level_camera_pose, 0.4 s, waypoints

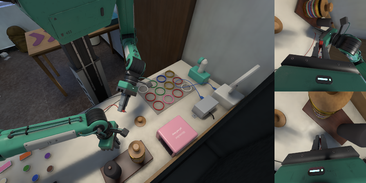R -125 614 179, 20 97 -12, -8 -11 -99, 7. L -97 494 301, -34 56 -76, -38 -82 -43, 11. Base. Camera 1479, -4 78 63, 100 5 0
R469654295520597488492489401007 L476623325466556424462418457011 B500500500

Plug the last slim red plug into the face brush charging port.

R468633293519598497479501402000 L488606324471568433438433459000
